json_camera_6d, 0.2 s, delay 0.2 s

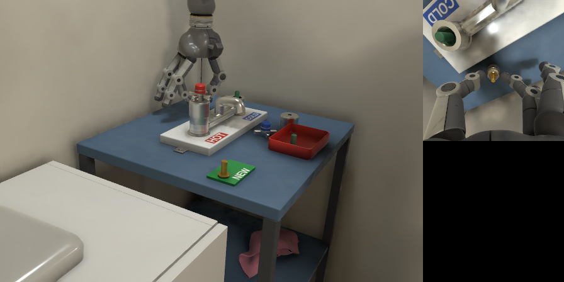R -34 -122 1115, -4 92 38, -90 13 -42, 31, tips 0 -29 176, 30 101 173, 0 25 178, -30 100 173. Base. Camera 369, 4 -92 -38
{"arm": {"position": [-0.034, -0.122, 1.115], "rotation": [0.436, 0.362, -0.824, -0.899, 0.133, -0.418], "gripper": 0.031, "thumb": [0.000, -0.029, 0.176], "index": [0.030, 0.101, 0.173], "middle": [0.000, 0.025, 0.178], "ring": [-0.030, 0.100, 0.173]}, "base": [0.000, 0.000, 0.000]}

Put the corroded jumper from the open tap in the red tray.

{"arm": {"position": [-0.005, -0.166, 1.086], "rotation": [0.414, 0.367, -0.833, -0.909, 0.123, -0.398], "gripper": 0.021, "thumb": [0.000, -0.025, 0.177], "index": [0.030, 0.125, 0.157], "middle": [0.000, 0.019, 0.177], "ring": [-0.030, 0.124, 0.157]}, "base": [0.000, 0.000, 0.000]}
